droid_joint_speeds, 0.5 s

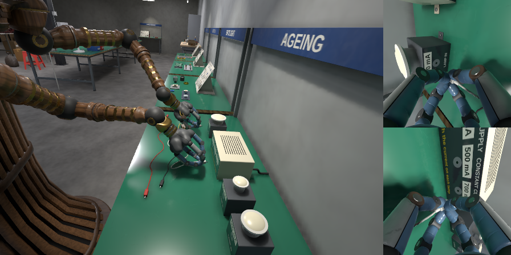R joints -81 54 98 113 134 49 -146, 741 -169 70, 69 -31 -65, 13 -83 53, 6, tips 0 -17 176, 7 -3 170, -2 8 171, -17 4 176. L joints 37 94 -126 105 -160 47 -31, 837 165 71, 75 -10 -66, -55 -64 -53, 6, tips 0 17 177, 6 3 171, -2 -8 172, -17 -5 177. Torso joints 296. Camera 467 -770 586, 29 83 -48, 95 -29 8

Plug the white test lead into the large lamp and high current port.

[0.08, -0.01, -0.04, -0.07, 0.00, -0.01, 0.01, 1.00, 0.000, 0.000, 0.000, 0.000, 0.000, 0.000, 0.000, 0.000, 0.000, 0.000, 0.000, 0.000, -0.04, -0.03, 0.01, -0.08, 0.00, -0.01, -0.01, 1.00, 0.000, -0.002, 0.000, 0.000, 0.000, 0.000, 0.000, 0.000, 0.000, 0.000, 0.001, -0.002, 0.000]
